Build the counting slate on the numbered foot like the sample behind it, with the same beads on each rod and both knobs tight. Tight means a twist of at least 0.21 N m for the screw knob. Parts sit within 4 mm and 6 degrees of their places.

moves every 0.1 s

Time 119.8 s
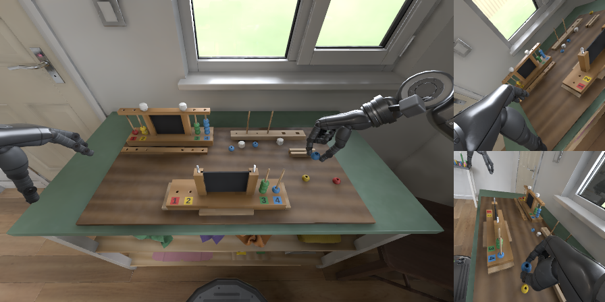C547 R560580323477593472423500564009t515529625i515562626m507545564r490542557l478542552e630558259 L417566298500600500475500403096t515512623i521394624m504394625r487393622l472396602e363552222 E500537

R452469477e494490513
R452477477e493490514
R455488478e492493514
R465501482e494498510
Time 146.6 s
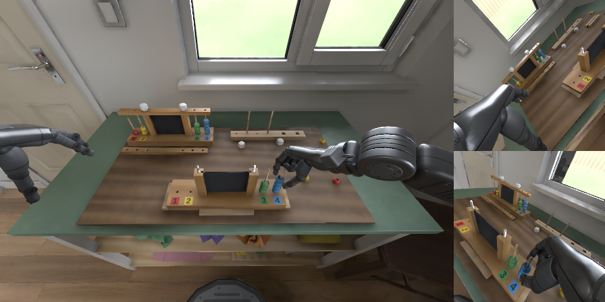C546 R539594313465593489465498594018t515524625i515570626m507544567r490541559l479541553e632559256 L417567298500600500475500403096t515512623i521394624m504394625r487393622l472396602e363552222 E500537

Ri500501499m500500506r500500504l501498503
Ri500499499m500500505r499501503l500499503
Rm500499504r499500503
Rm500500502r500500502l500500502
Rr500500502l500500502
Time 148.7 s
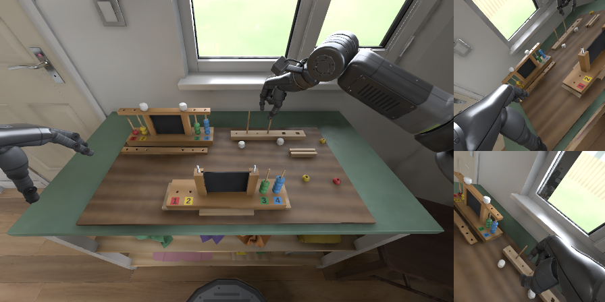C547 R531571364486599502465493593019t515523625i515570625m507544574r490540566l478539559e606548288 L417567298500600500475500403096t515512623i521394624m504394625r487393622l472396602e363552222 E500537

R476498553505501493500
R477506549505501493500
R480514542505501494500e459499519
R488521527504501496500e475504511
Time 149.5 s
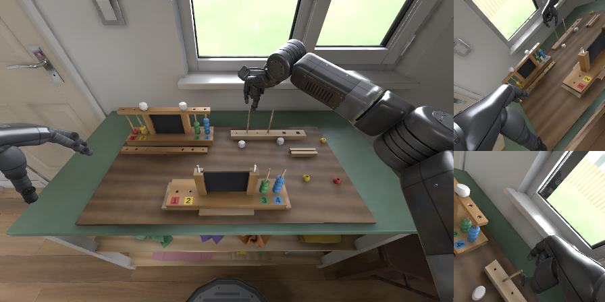C547 R522580384496599510465490593019t515523625i515570625m507544574r490540566l478539559e585549300 L418566297500600500475500403096t515512623i521394624m504394625r487393622l472396602e363551222 E500537

hold
hold
hold
hold
R502499498
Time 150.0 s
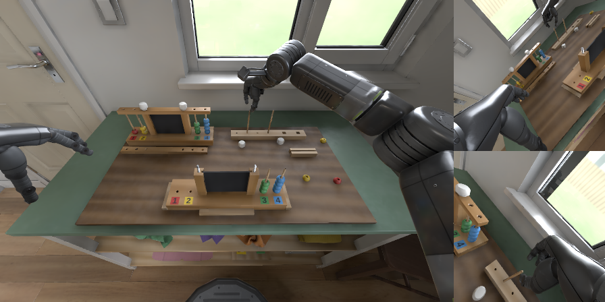C547 R522580384496599510465490593019t515523625i515570625m507544574r490540566l478539559e585549300 L418566297500600500475500403096t515512623i521394624m504394625r487393622l472396602e363551221 E500537

hold
hold
hold
R503506498t500506500i500496500
R503513497
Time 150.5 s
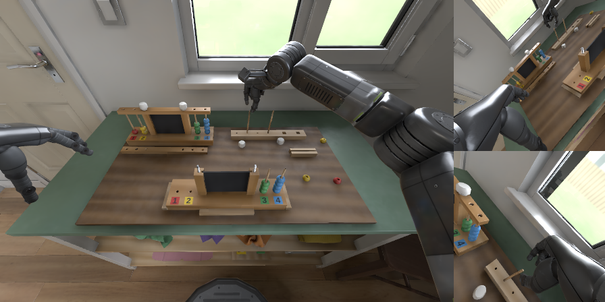C547 R522580384496599510465490593018t515524625i515570625m507544574r490540566l478539559e586549299 L418566297500600500475500403096t515512623i521394624m504394625r487393622l472396602e364551222 E500537

R503517497i500496500
R502514499t500502499i500499500
R501509499t501506498i501494499m500500499r500500498l501500499
R500504499t500501500i500499500m500500501r500501500l501500500
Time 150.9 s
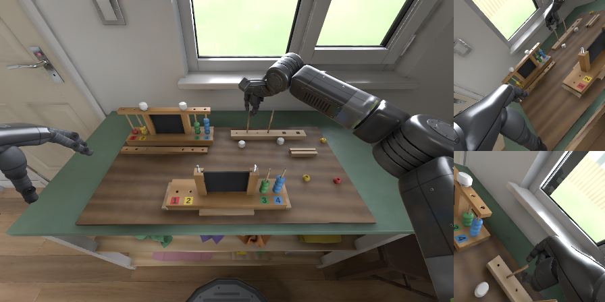C547 R523587383496599510465490593008t515531624i516564625m507544573r490540565l479539559e587552299 L418566297500600500475500403096t515512623i521394624m504394625r487393622l472396602e363551221 E500537

Rt500504499i500496499m499500500r500500499
R501500499t500505499i500496499m500500497r500500497l500500498
Rt500499500i499500500m499500500r500500501l500500501
R501499499t500502500i500497500m500500499r500500499l500500499
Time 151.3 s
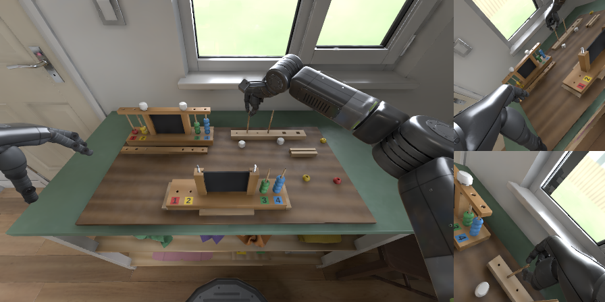C547 R523587383496599510465490593004t515534623i515562625m506544572r490540565l479539558e587553299 L418566297500600500475500403096t515512623i521394624m504394625r487393622l472396602e363551221 E500537

Rt499495501i499503501m500500502r500500502l500500502
Rt500496501m500500502
hold
Rm500500501
R500498499
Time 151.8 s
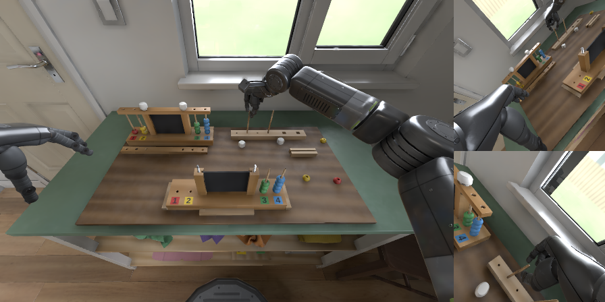C547 R523587383496599510465490593010t515529624i515564625m506544574r490540566l479539560e587553299 L418566297500600500475500403096t515512623i521394624m504394625r487393622l472396602e363551221 E500537

hold
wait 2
Rt500503500i500498500
Rt500505500i501495500
Rt500505500
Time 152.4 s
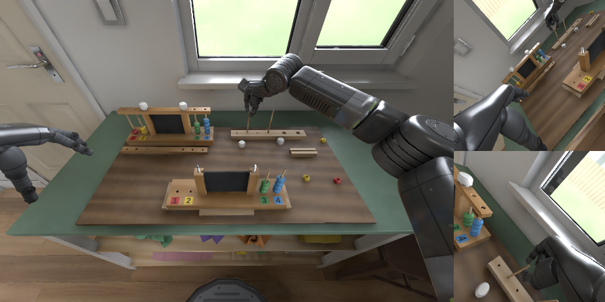C547 R522587383496599510465490593007t515531624i515563625m506544574r490540566l479539560e587553299 L418566297500600500475500403096t515512623i521394624m504394625r487393622l472396602e363551221 E500537

Rt500505500i501495500
Rt500505500i500495500
Ri500495500
Rt499505500i500495500
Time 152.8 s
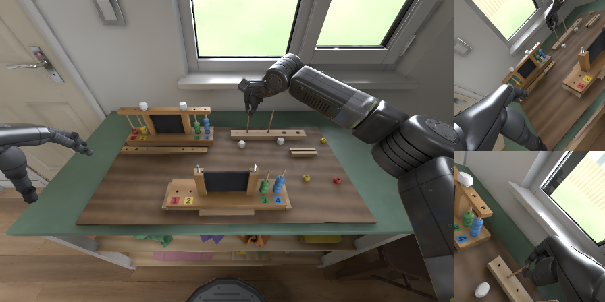C547 R522587383496599510465490593000t515537625i516556626m506544574r490540566l479539560e587553299 L418566297500600500475500403096t515512623i521394624m504394625r487393622l472396602e363551221 E500537

Rt500505500i501495500
Rt501504498i501496498m500500499
Rt501507497i501492497m500500497r500500497l501500497
R501498499
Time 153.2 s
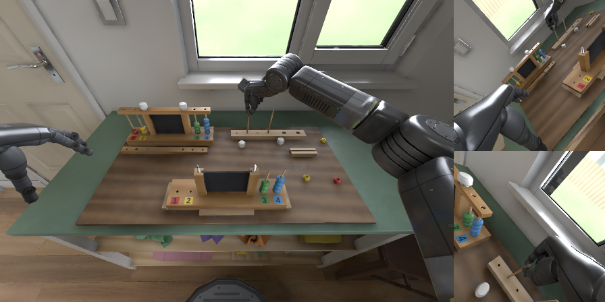C547 R522587383496599510465490593000t515538624i516555626m506544573r490540564l479539558e587553299 L418566297500600500475500403096t515512623i521394624m504394625r487393622l472396602e363551221 E500537

R501493499t501509498i501491498m500500497r500500497
R501485498m500500497r500500497l500500497
R499475496t501506499i501494498m500500497r500500497
R496469492m500500497l500501498
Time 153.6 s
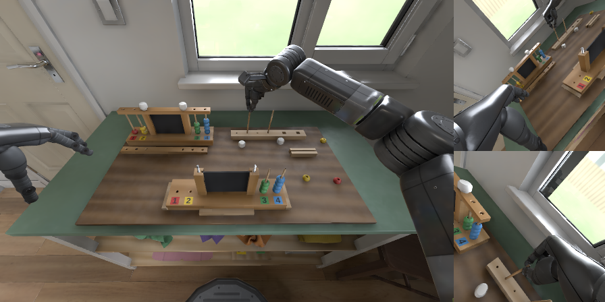C547 R522580383496599510465490593000t515538625i516555626m506544569r490540561l479539555e587550299 L418566297500600500475500403096t515512623i521394624m504394625r487393622l472396602e363551221 E500537

R487467480r500501499e500481498
R479471467e501481498
R473476457e503485497
R469482453e499487499
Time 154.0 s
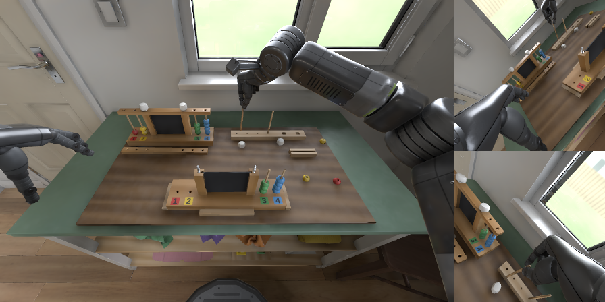C547 R513571370496599510465489593000t515538625i516555626m506544568r490541560l479540554e587544299 L418567297500600500475500403096t515512623i521394624m504394625r487393622l472396602e363551222 E500537

R468486452
R467488451t501507498i501493498
R467491450m500500499r500501499
R466492449t501508497i501492497l500501499
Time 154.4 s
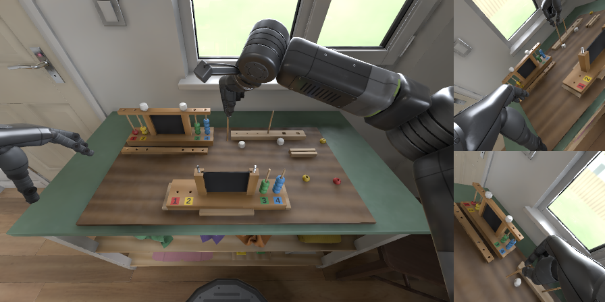C547 R500566351496599510465489593000t515539625i516555626m506544567r490541560l479540554e585540299 L418567297500600500475500403096t515512623i521394624m504394625r487393622l472396602e364552222 E500537

R467495450t501509497m500500498r500501498e481488504
R467497451l500501498e479487504
R467499450m500501498e473489505
R467502450r499501499e470490505
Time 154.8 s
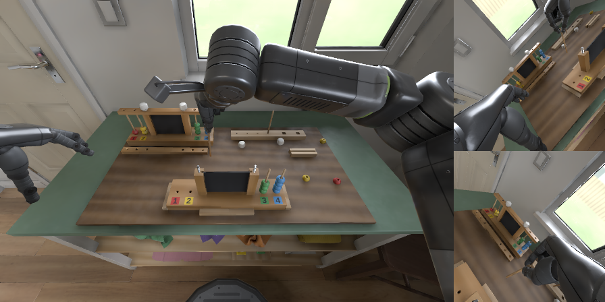C547 R486566331496599510465489593000t515539625i516555626m506545565r490542558l478541552e577536301 L418567297500600500475500403096t515512623i521394624m504394625r487393622l472396602e364552222 E500537

R468505451
R470509454t501508498
R475515461
R481521470t501507498i501493498
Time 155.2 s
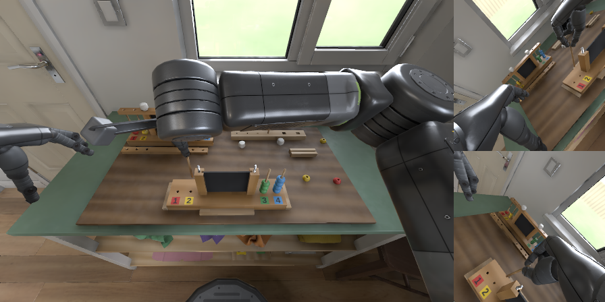C547 R475571314496599510465489593000t515539625i516555626m506545565r490543558l478541552e565533302 L418566298500600500475500403096t515512623i521394624m504394625r487393622l472396602e364551222 E500537

R490523484i501494498m500499501r500499500l500500501
R497520494t501506498i501495499m500499502r500499501
R501512499t501505498r500499502l501499502
R501505499i501494498m500500502
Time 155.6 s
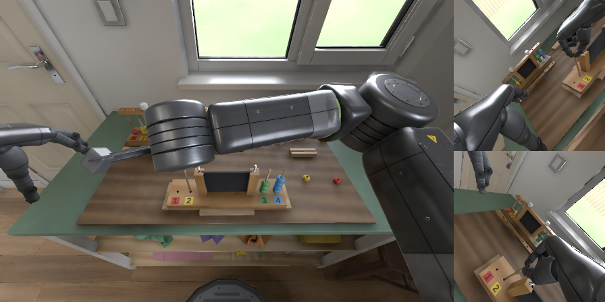C547 R473578312496599510465490593000t515539624i516555626m506544567r490542559l478541554e561537303 L418566297500600500475500403096t515512623i521394624m504394625r487393622l472396602e364551222 E500537

R501500499
hold
hold
R501501499
R501504500
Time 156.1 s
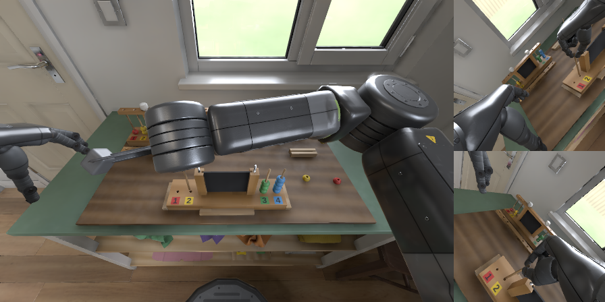C547 R473578312496599510465490593000t515538624i516555626m506544568r490541560l479540554e561538304 L418566297500600500475500403096t515512623i521394624m504394625r487393622l472396602e364551222 E500537

R501505499e500500500
R501505499
R501504499
R501505499
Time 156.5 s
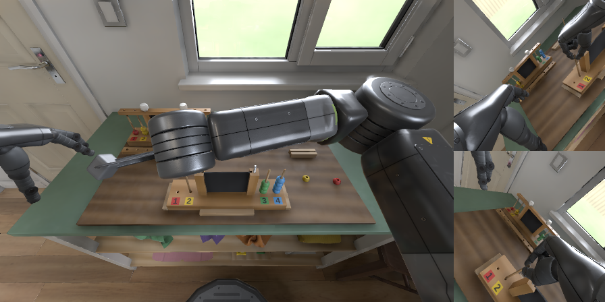C546 R473581312496599510465490593000t515538624i516555626m506544568r490541560l479540554e561538304 L418567298500600500475500403096t515512623i521394624m504394625r487393622l472396602e364552222 E500537

R501505499501500500500
R501507498
R500508498
R501509499
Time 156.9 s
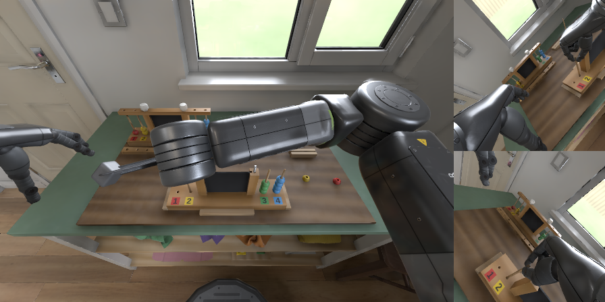C546 R473584312496599510465489593000t515538624i516555626m506544568r490541560l479540554e561540304 L418567298500600500475500403096t515512623i521394624m504394625r487393622l472396602e364552222 E500537

R501505499
hold
R501499499
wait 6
Rt501503499i500497499
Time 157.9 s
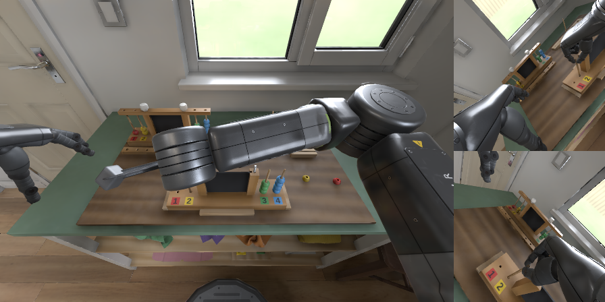C546 R473585312496599510465489593000t515538624i516555626m506544568r490541560l479540554e561541304 L418567298500600500475500403096t515512623i521394624m504394625r487393622l472396602e364552222 E500537

Rt500501500i500499500
Rt500499500i500501500
Rt500498500i500502500
Rt500498500i500502500
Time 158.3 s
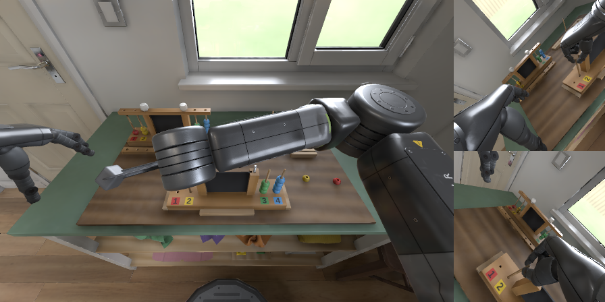C546 R473585312496599510465489593000t515537625i516556626m506544568r490541560l479540554e561541304 L418567298500600500475500403096t515512623i521394624m504394625r487393622l472396602e364552222 E500537

Rt500497500i500503500
Rt500492500i499508500m500500502r500500502l500500502
Rt500487500i499513500m500499504r500498503l500500503
Rt500489500r500498503
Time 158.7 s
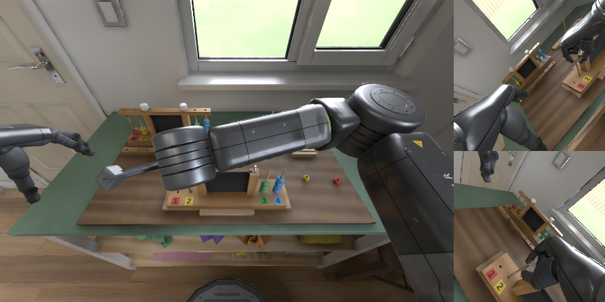C546 R473585312496599510465489593009t515530625i516563626m506544570r490541562l478540556e561541304 L418567298500600500475500403096t515512623i521394624m504394625r487393622l472396602e364552222 E500537

Rm500499503r500499503
Rm500500502l500500502
Rm500500502r500500502
Rr500500502
Rl501499501
hold
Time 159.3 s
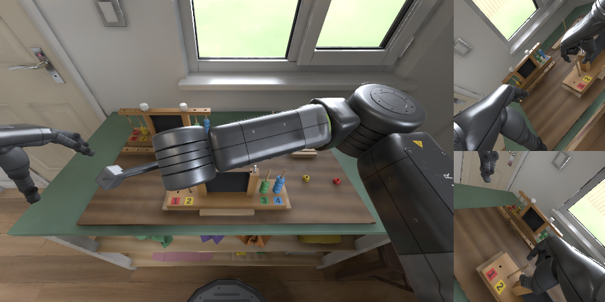C546 R473585312496599510465489593019t515523625i515571626m507543573r490540565l478540559e561541304 L418567298500600500475500403096t515512623i521394624m504394625r487393622l472396602e364552222 E500537

hold
R501498500
hold
R501492499
R501483499
R506471500500498501500
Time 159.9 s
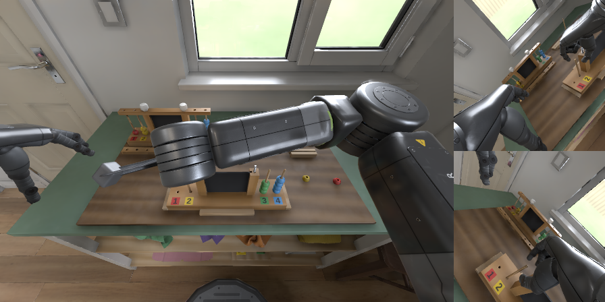C546 R473584312496599510465489593019t515523625i515571626m507543574r490540566l479539559e561540304 L418567298500600500475500403096t515512623i521394624m504394625r487393622l472396602e364552222 E500537

R515463502499495502500
R530464505498492503500e541489493
R545474507496491504500e558498489
R555486509496490504500
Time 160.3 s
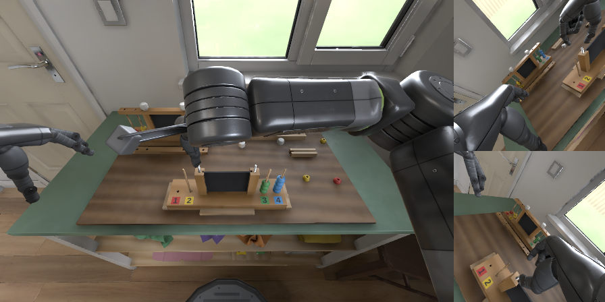C547 R483570313492599507457490590019t515523625i515571626m507543574r490540566l479539559e576536301 L418566297500600500475500403096t515512623i521394624m504394625r487393622l472396602e364551222 E500537

R559494510496489504500
R560501510496489504500
R558506509495490504500
R558509510495490504500
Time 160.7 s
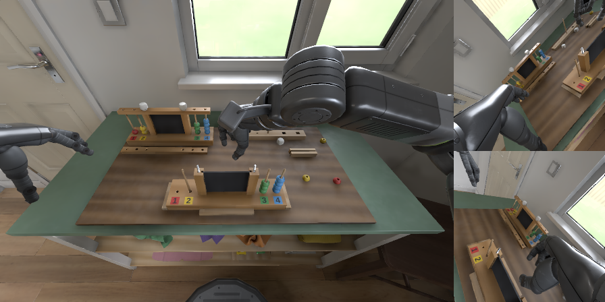C547 R506569317486599500445492583019t515523625i515571626m507543574r490540566l479539559e602545291 L418566297500600500475500403096t515512623i521394624m504394625r487393622l472396602e363551222 E500537

R558511510496489503500
R558514510496489503500e543519459
R557516510495489503500e538516459
R556518510495489503500
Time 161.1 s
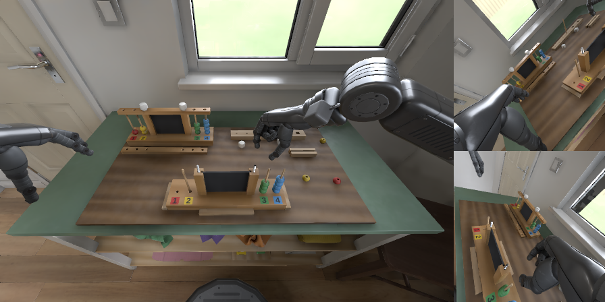C547 R528575321482598491434495575019t515523625i515571626m507543574r490540566l479539559e620553275 L417566297500600500475500403096t515512623i521394624m504394625r487393622l472396602e363552222 E500537

R555520510495489502500
R554523510495489502500
R553525510495489502500
R551529510495489502500
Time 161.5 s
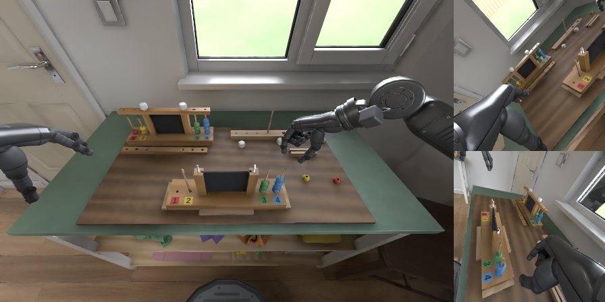C547 R546583324480597483425497566019t515523625i515571626m507543574r490540566l479539559e628559264 L417566297500600500475500403096t515512623i521394624m504394625r487393622l472396602e363552222 E500537

R548532509495489502500
R542536508495490501500
R534539506496490501500e498510501
R522538504496492501500e497509503
